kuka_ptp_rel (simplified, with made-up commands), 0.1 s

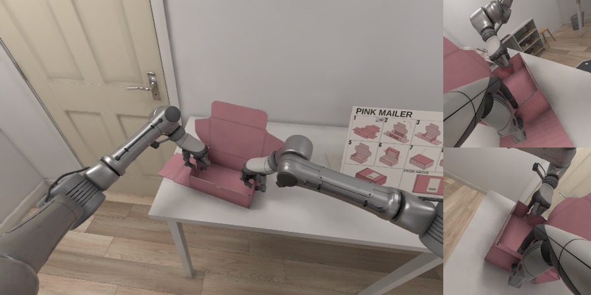R joints 50 40 -63 107 59 -56 5, 598 -38 43, -1 -4 -100, 39 92 -4, 1, tips 17 35 122, 20 56 120, 7 49 65, -11 47 60. L joints 44 32 -29 78 84 -86 -63, 665 176 40, -1 -4 -100, 12 99 -4, 11, tips 17 -32 122, 18 -70 124, 7 -47 80, -11 -44 71. Torso joints 789. Base. Camera 136 10 644, 73 10 -67, 13 -99 0

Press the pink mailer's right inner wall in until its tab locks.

R: GRIP(0.0)
L: PTP_REL {A1 -0.03, A2 -0.04, A3 -0.02, A4 -0.61, A5 0.00, A6 0.10, A7 -0.61}
L: GRIP(9.7)
